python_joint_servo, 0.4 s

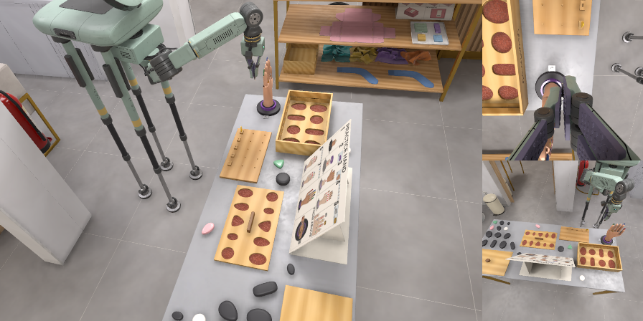R joints 44 122 -75 83 -58 107 125, 712 44 279, -2 -1 -100, -98 -21 2, 2. Torso joints 609. Base. Camera 1274 -1027 1125, -36 55 -75, 89 44 -10
arm.servo_j([0.774, 2.130, -1.312, 1.449, -1.012, 1.872, 2.188])
arm.gripper.move(0.002)
torso.move(0.609)
base.move(0.000, 0.000, 0.000)

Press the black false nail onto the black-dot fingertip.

arm.servo_j([0.544, 2.160, -1.309, 1.283, -1.020, 1.966, 2.284])
arm.gripper.move(0.000)
